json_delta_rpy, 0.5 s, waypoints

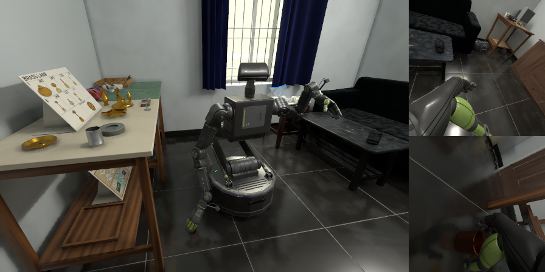R 207 -454 53, -24 -34 -91, 82 -58 0, 73, tips 15 3 124, 21 91 126, 4 91 125, -13 92 122, -28 93 108. L 251 462 763, 75 -32 -57, -17 -94 30, 96, tips 15 12 123, 21 -106 124, 4 -106 125, -13 -107 122, -28 -104 102. Base. Camera 1092 -636 1142, -87 27 -42, 30 95 -1

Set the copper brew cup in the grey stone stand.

{"right": {"position": {"x": 0.5, "y": -1.0, "z": -0.7}, "rotation": {"roll": -0.6, "pitch": -0.3, "yaw": 0.0}, "grip": 0.66, "thumb": {"thumb_x": 0.0, "thumb_y": 6.0, "thumb_z": 0.0}, "index": {"index_x": 0.0, "index_y": -4.0, "index_z": 0.0}, "middle": {"middle_x": 0.0, "middle_y": -5.0, "middle_z": 0.0}, "ring": {"ring_x": 0.0, "ring_y": -5.0, "ring_z": 0.0}, "little": {"little_x": 0.0, "little_y": -10.0, "little_z": 2.0}}, "left": {"position": {"x": -0.1, "y": -0.4, "z": 0.1}}, "base": {"forward": -0.1, "left": 0.1, "turn_left": 0.0}}
